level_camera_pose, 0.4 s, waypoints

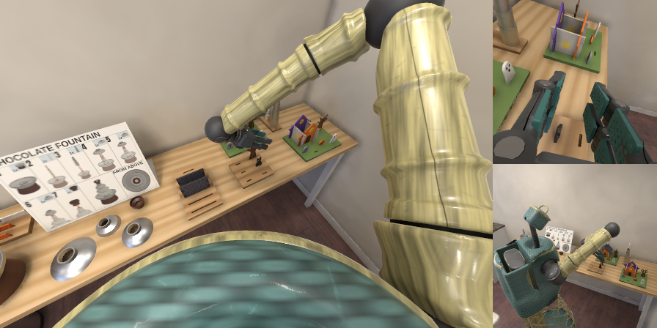R 69 519 542, 70 59 39, 49 0 -87, 36. Base. Head -1 51. Camera 695, 0 78 63, 100 0 0
R517630385570559539549500413036 B500500500 E500500

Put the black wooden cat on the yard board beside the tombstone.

R517659386570559540549501413036
